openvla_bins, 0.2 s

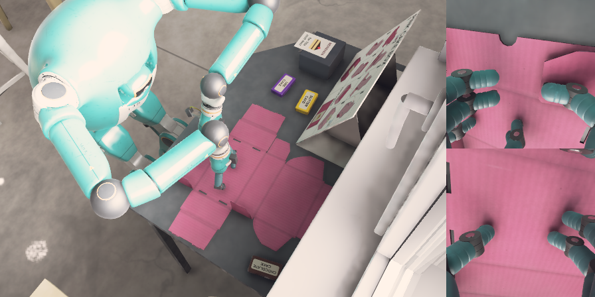R 9 80 1312, 13 50 86, 29 -85 45, 63, tips 0 -37 144, 12 51 145, -12 37 145. L -45 3 1361, -8 75 66, 50 -54 68, 39, tips 0 28 129, 12 -28 130, -12 -28 130. Base. Camera 1185, -11 -50 -86

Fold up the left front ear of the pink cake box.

128 128 128 128 128 128 147 128 128 128 128 128 128 128 128 128 128 123 126 131 131 125 63 128 124 128 128 131 128 128 132 128 128 128 128
